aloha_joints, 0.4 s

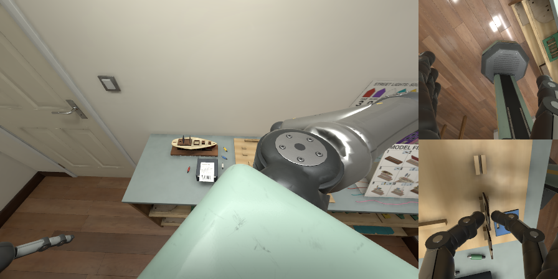R joints 82 120 -128 121 -54 -11 -41, 102 -491 66, -9 13 -99, -58 80 16, 7, tips 0 -14 145, 23 103 129, 0 11 147, -23 102 129. L joints 125 45 -122 126 -71 15 -103, 432 222 303, 0 0 -100, 0 -100 0, 126, tips 0 76 145, 23 -74 147, 0 -74 147, -23 -74 147. Torso joints 843. Base. Head -51 49. Camera 102 -62 767, 42 -51 -75, -78 -63 0
[2.173, 0.789, -2.137, 2.204, -1.234, 0.264, -1.800, 1.00, 0.000, 0.076, 0.145, 0.023, -0.074, 0.147, 0.000, -0.074, 0.147, -0.023, -0.074, 0.147, 1.440, 2.092, -2.240, 2.115, -0.948, -0.190, -0.720, 0.06, 0.000, -0.014, 0.145, 0.023, 0.103, 0.129, 0.000, 0.011, 0.147, -0.023, 0.102, 0.129, 0.843, 0.000, 0.000, 0.000, -0.889, 0.850]

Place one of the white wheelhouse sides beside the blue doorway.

[2.173, 0.789, -2.137, 2.204, -1.234, 0.264, -1.800, 1.00, 0.000, 0.076, 0.145, 0.023, -0.074, 0.147, 0.000, -0.074, 0.147, -0.023, -0.074, 0.147, 1.439, 2.093, -2.239, 2.117, -0.948, -0.190, -0.721, 0.00, 0.000, -0.008, 0.145, 0.023, 0.103, 0.129, 0.000, 0.005, 0.147, -0.023, 0.102, 0.129, 0.843, 0.000, 0.000, 0.000, -0.887, 0.850]
